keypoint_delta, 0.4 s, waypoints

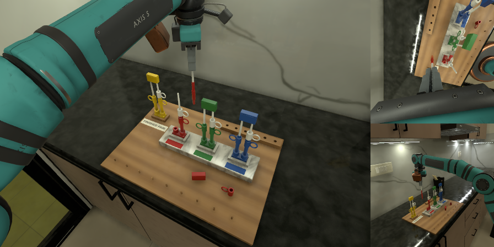R 0 319 528, 0 100 0, 0 0 -100, 3. Camera 587, -4 72 69, 100 6 0

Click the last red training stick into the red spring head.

R437512447499499495499499504
